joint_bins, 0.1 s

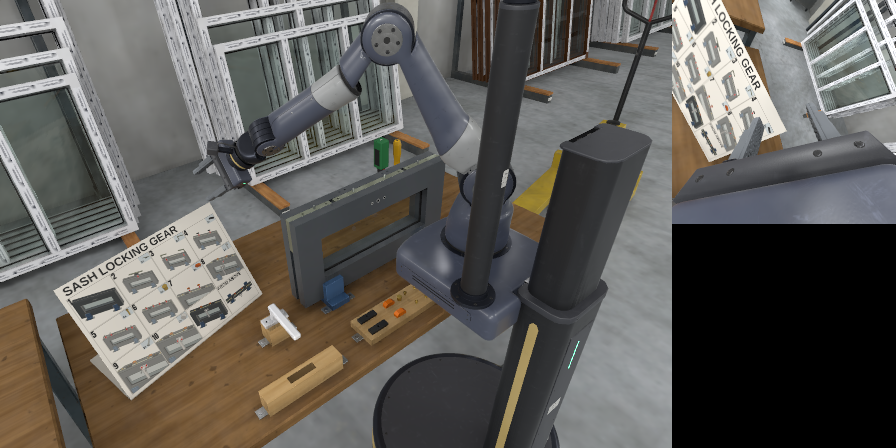R joints -46 40 82 -44 4 -16, 525 470 1101, 60 55 -59, 70 1 72, 63. Torso joints 588. Base. Camera -458 743 1629, 68 -45 -57, -58 -81 -6

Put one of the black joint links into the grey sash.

126 130 127 131 132 136 147 128 128 128 128
